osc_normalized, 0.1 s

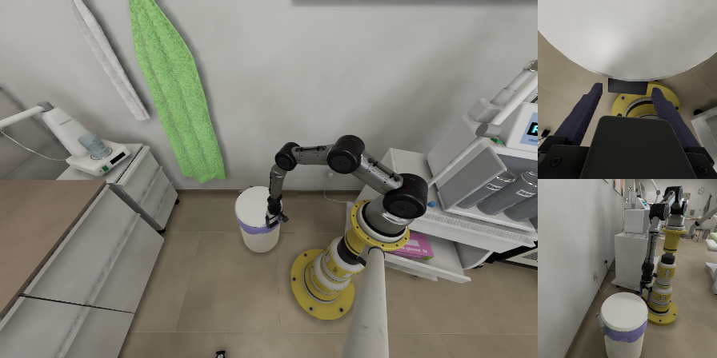R 377 86 466, -1 0 -100, -16 -99 0, 71. Camera 55 445 1403, 47 -46 -76, -70 -71 0

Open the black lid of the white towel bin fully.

[0.003, -0.002, -0.031, 0.000, 0.000, 0.000, -0.78]
